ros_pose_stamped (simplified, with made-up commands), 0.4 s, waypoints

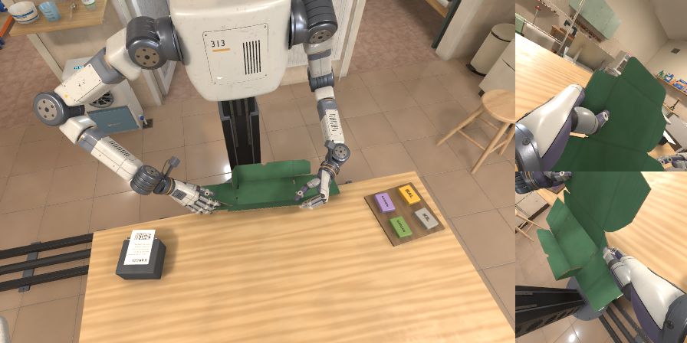R 214 -194 872, -66 37 -66, 73 53 -43, 28, tips 51 105 74, 31 143 97, 4 153 102, -18 144 98, -40 123 86. L 374 121 924, 13 -96 -25, -99 -11 -10, 0, tips 25 -50 119, 21 -61 126, 5 -50 126, -11 -46 119, -27 -51 108. Base. Camera 804 -64 1762, -56 8 -82, 19 98 -4
right_pose: {position: {x: 0.2140, y: -0.1937, z: 0.8715}, orientation: {x: -0.485, y: -0.770, z: 0.020, w: 0.413}}
right_gripper: {position: 0.0275}
right_thumb: {thumb_x: 0.0512, thumb_y: 0.1053, thumb_z: 0.0744}
right_index: {index_x: 0.0310, index_y: 0.1426, index_z: 0.0969}
right_middle: {middle_x: 0.0044, middle_y: 0.1532, middle_z: 0.1021}
right_ring: {ring_x: -0.0177, ring_y: 0.1444, ring_z: 0.0978}
right_little: {little_x: -0.0403, little_y: 0.1226, little_z: 0.0856}
left_pose: {position: {x: 0.3739, y: 0.1211, z: 0.9237}, orientation: {x: 0.569, y: -0.548, z: 0.482, w: 0.380}}
left_gripper: {position: 0.0000}
left_thumb: {thumb_x: 0.0248, thumb_y: -0.0502, thumb_z: 0.1193}
left_index: {index_x: 0.0212, index_y: -0.0606, index_z: 0.1256}
left_middle: {middle_x: 0.0049, middle_y: -0.0501, middle_z: 0.1256}
left_ring: {ring_x: -0.0114, ring_y: -0.0461, ring_z: 0.1195}
left_little: {little_x: -0.0271, little_y: -0.0508, little_z: 0.1082}
base: {forward: 0.0000, left: 0.0000, turn_left: 0.000}

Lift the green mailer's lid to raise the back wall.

right_pose: {position: {x: 0.1952, y: -0.2435, z: 0.8872}, orientation: {x: -0.483, y: -0.771, z: 0.020, w: 0.415}}
right_gripper: {position: 0.0279}
right_thumb: {thumb_x: 0.0558, thumb_y: 0.1039, thumb_z: 0.0744}
right_index: {index_x: 0.0268, index_y: 0.1431, index_z: 0.0973}
right_middle: {middle_x: 0.0045, middle_y: 0.1532, middle_z: 0.1022}
right_ring: {ring_x: -0.0174, ring_y: 0.1442, ring_z: 0.0982}
right_little: {little_x: -0.0404, little_y: 0.1226, little_z: 0.0856}
left_pose: {position: {x: 0.3743, y: 0.1218, z: 0.9229}, orientation: {x: 0.571, y: -0.545, z: 0.482, w: 0.379}}
left_thumb: {thumb_x: 0.0208, thumb_y: -0.0702, thumb_z: 0.1073}
left_index: {index_x: 0.0203, index_y: -0.0420, index_z: 0.1181}
left_middle: {middle_x: 0.0052, middle_y: -0.0402, middle_z: 0.1203}
left_ring: {ring_x: -0.0115, ring_y: -0.0451, ring_z: 0.1195}
left_little: {little_x: -0.0269, little_y: -0.0503, little_z: 0.1086}
base: {forward: 0.0000, left: -0.0008, turn_left: 0.000}
